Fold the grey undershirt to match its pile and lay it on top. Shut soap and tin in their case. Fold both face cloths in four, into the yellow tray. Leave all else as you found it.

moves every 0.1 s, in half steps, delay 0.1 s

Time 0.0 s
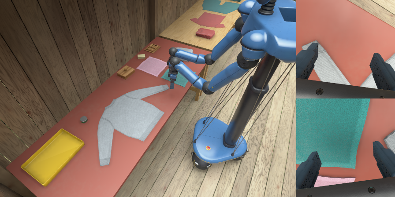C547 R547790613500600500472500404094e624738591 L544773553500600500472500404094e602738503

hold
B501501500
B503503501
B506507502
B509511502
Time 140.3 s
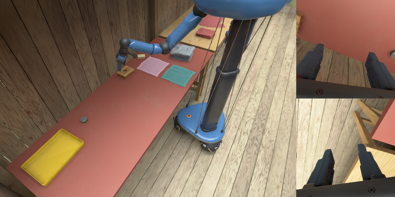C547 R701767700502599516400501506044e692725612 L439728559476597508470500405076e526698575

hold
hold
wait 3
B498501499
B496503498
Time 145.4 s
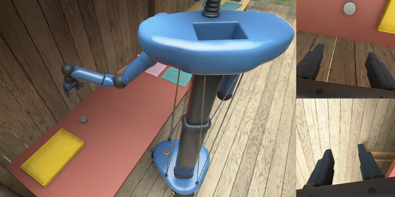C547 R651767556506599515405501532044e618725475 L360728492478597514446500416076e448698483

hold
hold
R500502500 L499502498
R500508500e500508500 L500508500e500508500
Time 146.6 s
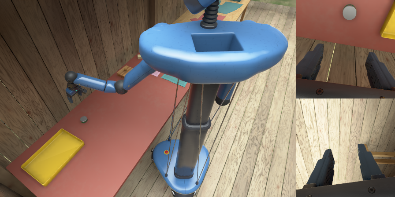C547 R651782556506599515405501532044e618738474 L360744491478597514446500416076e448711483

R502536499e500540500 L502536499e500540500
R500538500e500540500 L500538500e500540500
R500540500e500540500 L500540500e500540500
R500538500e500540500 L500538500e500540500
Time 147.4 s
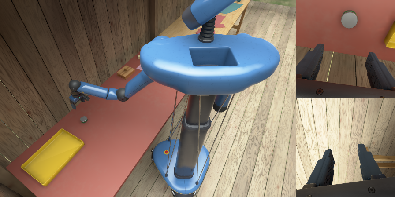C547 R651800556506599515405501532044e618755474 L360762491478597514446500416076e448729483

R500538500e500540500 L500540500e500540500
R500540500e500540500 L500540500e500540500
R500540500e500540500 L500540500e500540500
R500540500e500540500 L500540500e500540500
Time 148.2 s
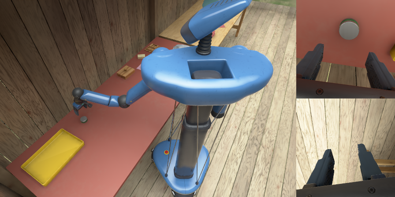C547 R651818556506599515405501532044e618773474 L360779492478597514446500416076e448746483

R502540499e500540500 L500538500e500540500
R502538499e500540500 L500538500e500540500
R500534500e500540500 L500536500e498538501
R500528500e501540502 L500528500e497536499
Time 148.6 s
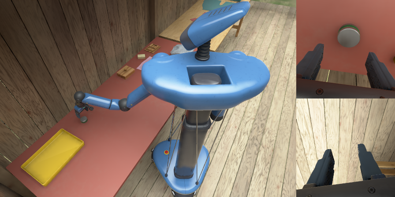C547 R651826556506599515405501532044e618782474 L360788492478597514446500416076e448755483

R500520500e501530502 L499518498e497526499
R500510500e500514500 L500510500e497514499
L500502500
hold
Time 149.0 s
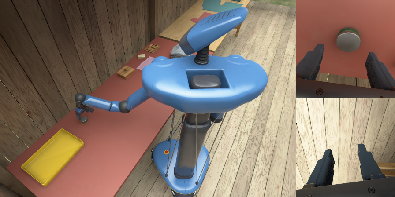C547 R651830556506599515405501532044e618788475 L360791491478597514446500416076e448761483

hold
L500502500
L497508499499500498500
L496516500497500495500
L491524501496500493500
L489528502495500491496
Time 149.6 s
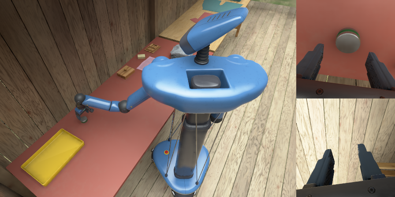C547 R651830556506599515405501532044e618788475 L359793491480597513446500416076e447760484

L491534501495500491500
L493536500495500491493
L496534500496500493500
L498532501495500496500
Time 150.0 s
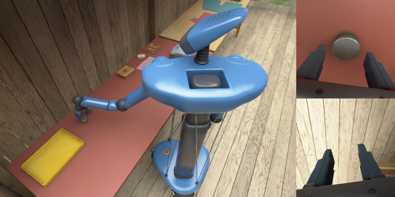C547 R651830556506599515405501532044e618788475 L357801492487599509446501416069e444756485

L500526500496500498500
L500518500499500498500
L500510500
hold
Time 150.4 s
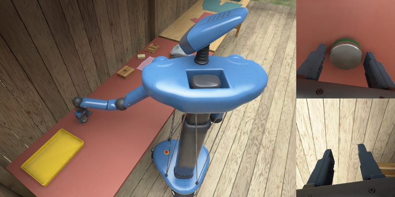C547 R651830556506599515405501532044e618788475 L357806492490599507445500416069e443755486

hold
hold
L500498500500500500494
hold
hold
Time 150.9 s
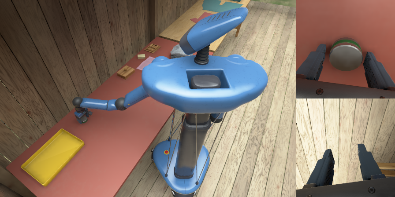C547 R651830556506599515405501532044e618788475 L357807492490599507445500416069e443755485

hold
L500500500500500500494
L500500500500500500494
L500500500500500500494
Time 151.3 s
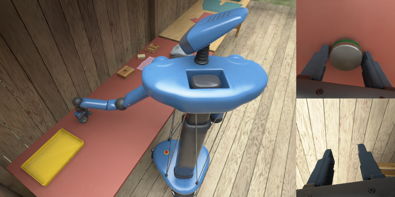C547 R651830556506599515405501532044e618788475 L357807492490599507445500416057e442755486

L500500500500500500494
hold
hold
L500500500500500500494
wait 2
L498480501
L499460505
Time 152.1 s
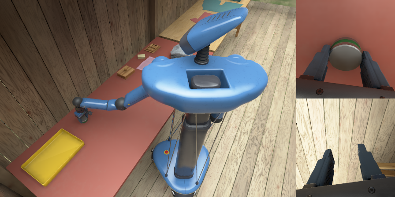C547 R651830556506599515405501532044e618788475 L357807492490599507445500416055e442755486

L499448514
L502448527
L508452551
L515462575
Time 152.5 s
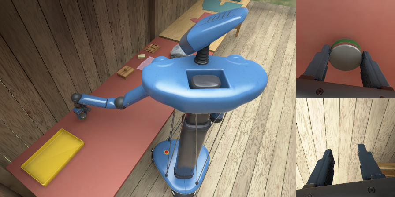C547 R651830556506599515405501532044e618788475 L357797495490599507445500416055e441753487

L523470592
L529476599
L535482596
L538488589
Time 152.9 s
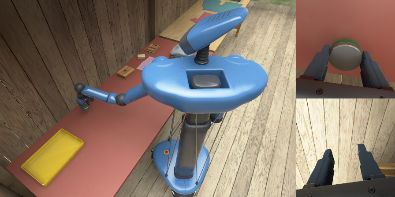C547 R651830556506599515405501532044e618788475 L361790514490599507445500416055e443754496

L541492583
L541494583
L541494580
L542496582
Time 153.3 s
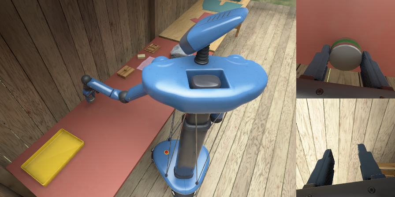C547 R651830556506599515405501532044e618788475 L370788533490599507446500416055e447757506

L545496583
L546496580
L546496580
L547496582
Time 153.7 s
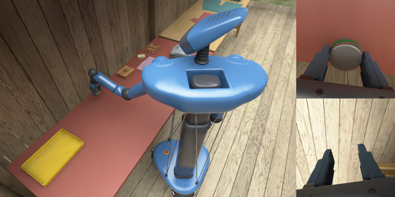C547 R651830556506599515405501532044e618788475 L380787551490599507446500416055e452758514

L549498580500500500500
L549498578
L551498577
L551498577
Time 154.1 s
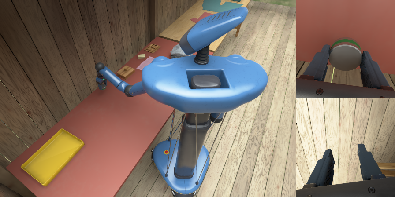C547 R651830556506599515405501532044e618788475 L390787569490599506446500416055e457758523

L551500577
L551500577
L553498576
L552498574
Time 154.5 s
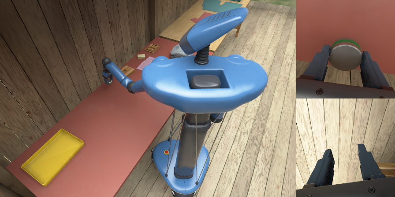C547 R651830556506599515405501532044e618788475 L402787586490599506446500416055e462756531

L550498571
L545500564
L537498550
L526498536
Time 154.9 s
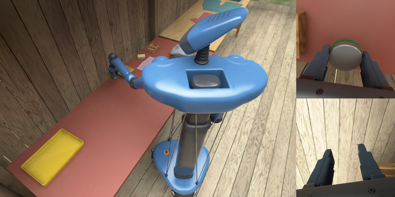C547 R651830556506599515405501532044e618788475 L413787602490599506446500416055e467753539

L513500518
hold
L500498500
hold
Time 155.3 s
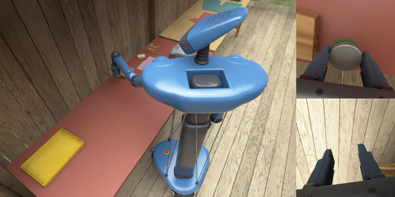C547 R651830556506599515405501532044e618788475 L416787607490599506446500416055e469751542

hold
B501499500
B504498500
B506496500
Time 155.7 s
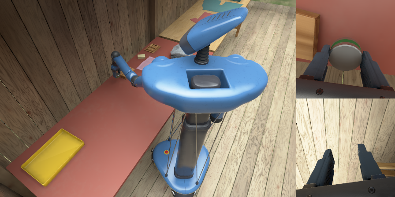C547 R651830556506599515405501532044e618788475 L416787607490599507446500416055e469751542

B509495500
B511493500
B513492500
B515491500
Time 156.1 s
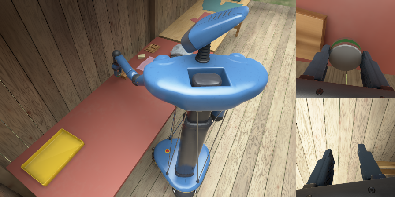C547 R654830560506599515405501532044e620788478 L419787611490599507446500416055e471751546

B518490500
B520488500
B521486500
B523485500
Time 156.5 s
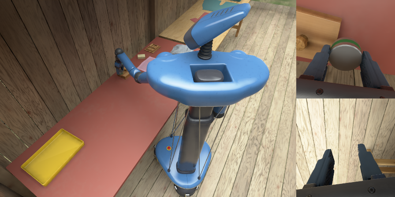C547 R659830568506599515405501532044e625788486 L424787619490599507446500416055e476751553

B526485500
B528484500
B529482500
B531481500
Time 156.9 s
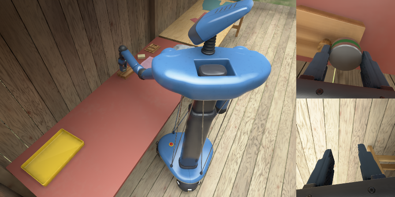C547 R666830580506599515405501532044e632788497 L431787631490599507446500416055e483751564

B533480499
B534479499
B535478500
B536478500
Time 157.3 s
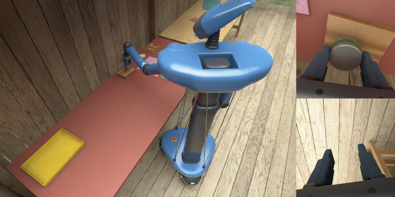C547 R675830594506599515405501533044e641788511 L441787646490599507445500416055e492751579

B537478500
B539477500
B540476500
B540475500
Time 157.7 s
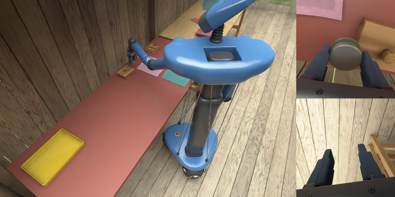C547 R686830611506599515405501533044e652788527 L451787662490599507445500416055e502751595

B540475500
B541475500
B541475500
B541475500
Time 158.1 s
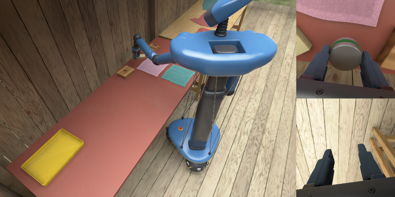C547 R697830629506599515405501533044e663788545 L463787680490599507445500416055e514751613

B541475499
B541476499
B540476500
B540476500
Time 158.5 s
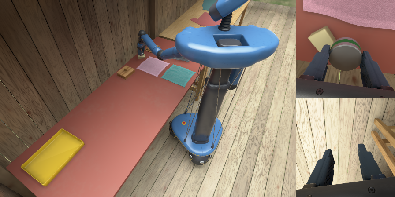C547 R709830647506599515406501533044e674788563 L474787698490599506445500416055e525751631

B539476500
B539476500
B538477500
B537477500
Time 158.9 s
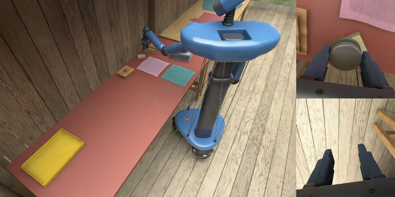C547 R720830664506599515406501533044e685788580 L485787715490599507445500416055e536751648

B536478500
B534479500
B533480500
B531481500
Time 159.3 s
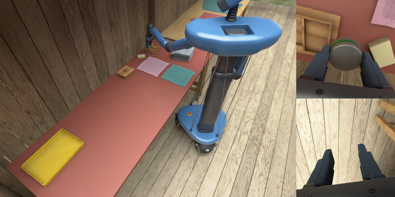C547 R730830679506599515406501533044e696788596 L495787731490599506445500416055e546751664

B530482500
B528483499
B527484500
B524485500
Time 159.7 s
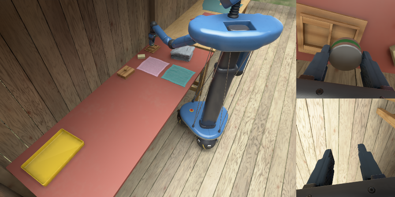C547 R738830692506599515406501533044e704788609 L504787744490599507445500416055e555751677

B522486500
B520488500
B519489500
B516490500
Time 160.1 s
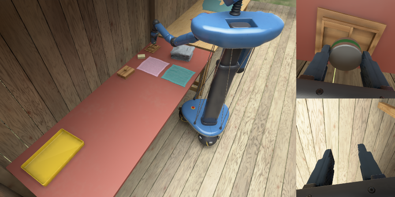C547 R744830702506599515406501533044e710788619 L510787753490599507445500416055e561751687

B514492500
B511493500
B509494500
B507496500
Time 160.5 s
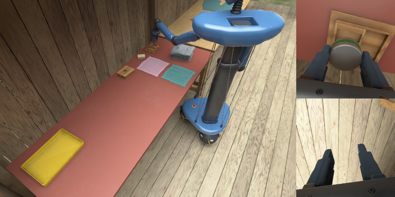C547 R748830707506599515406501533044e714788626 L513787759490599506445500416055e565751694

B504498500
hold
hold
hold
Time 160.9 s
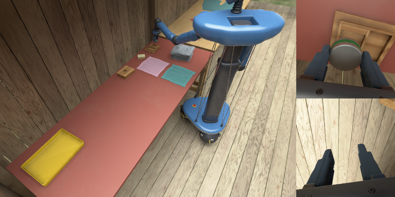C547 R749830709506599515406501533044e716788628 L514787761490599506445500416055e566751695

hold
hold
L497506499
L492512498
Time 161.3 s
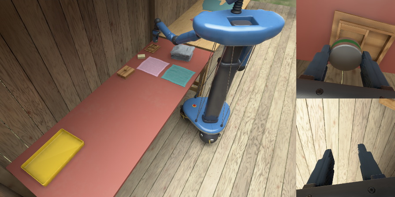C547 R749830709506599515406501533044e716788627 L514787760490599507445500416055e566751695

L489518497
L486522497
L487526498
L490530499500498500500
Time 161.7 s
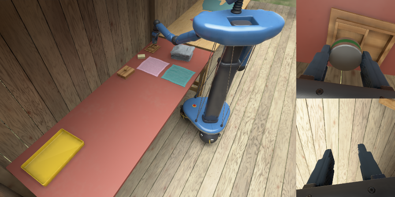C547 R749830709506599515406501533044e716788627 L512792760490599506445500416055e566751695

L493530500
L493528500
L496522500
L498514501
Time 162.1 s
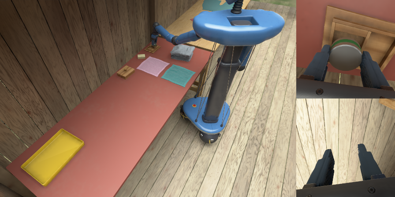C547 R749830709506599515406501533044e716788627 L510798760490599506446500416055e565751694

L500506500
hold
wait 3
L499498498
hold
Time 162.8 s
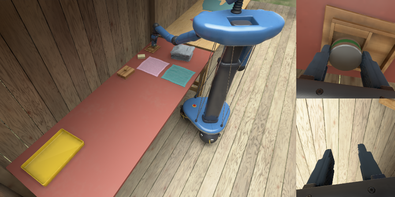C547 R749830709506599515406501533044e716788627 L510800760490599506446500416055e565751694

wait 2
L502500499
hold
L502502499
L500504500
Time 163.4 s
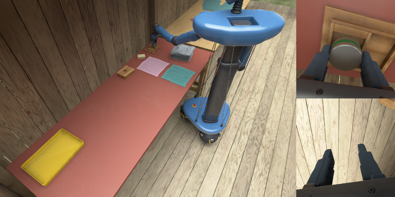C547 R749830709506599515406501533044e716788627 L510800760490599506446500416055e565752694

L500506500500502500500
L502506499
L501508497
L501508497
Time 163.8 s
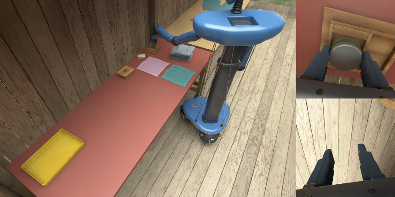C547 R749830709506599515406501533044e716788627 L510801760490599506445500416055e565752694

L500508500
L500508500
L500506500
L500506500
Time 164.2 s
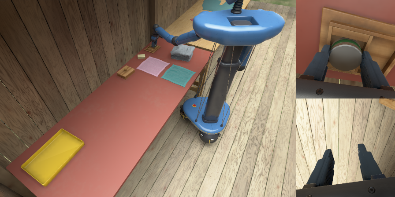C547 R749830709506599515406501533044e716788627 L510803760490599506445500416055e565752694

L500504500
L502506499
hold
L500500500
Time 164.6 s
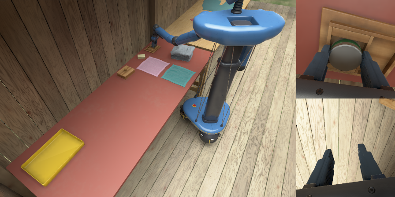C547 R749830709506599515406501533044e716788627 L510804760490599507445500416055e565752694

hold
hold
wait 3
L501500497
hold
